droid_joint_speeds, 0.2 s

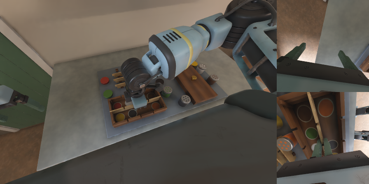R joints 129 26 -109 123 -93 73 6, 387 -76 42, 0 0 -100, -100 1 0, 10. L joints -3 134 20 116 116 -56 39, 455 337 119, -1 0 -100, 0 -100 0, 110. Torso joints 336. Base. Head -19 58. Camera 202 -22 462, 50 -17 -85, -32 -95 0

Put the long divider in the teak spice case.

[0.01, 0.01, 0.02, 0.01, 0.02, 0.01, 0.00, 0.83, 0.00, 0.00, 0.00, 0.00, 0.00, 0.00, 0.00, 0.00, 0.000, 0.000, 0.000, 0.00, 0.00, 0.00]
